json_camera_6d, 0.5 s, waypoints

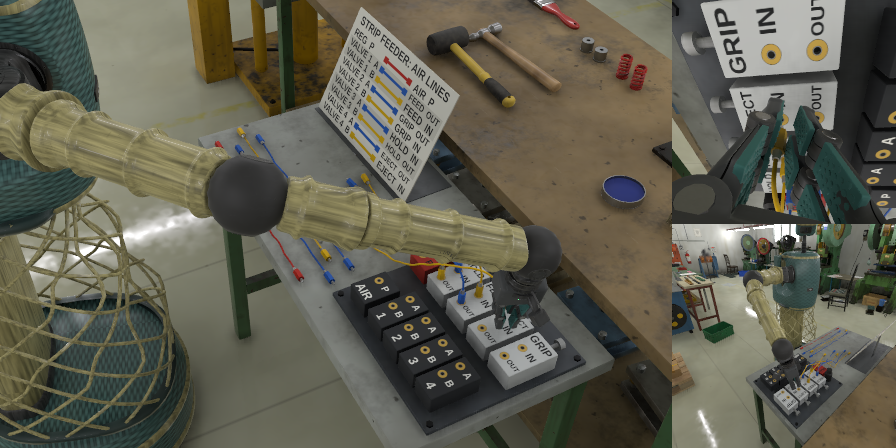R 312 163 1591, -3 51 86, -100 5 -7, 14. Base. Camera 2052, 0 -73 -69
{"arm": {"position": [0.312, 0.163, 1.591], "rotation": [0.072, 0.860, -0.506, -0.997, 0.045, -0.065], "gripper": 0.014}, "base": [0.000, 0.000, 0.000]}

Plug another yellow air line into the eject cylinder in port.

{"arm": {"position": [0.313, 0.174, 1.602], "rotation": [0.072, 0.860, -0.506, -0.997, 0.045, -0.066], "gripper": 0.000}, "base": [0.000, 0.000, 0.000]}
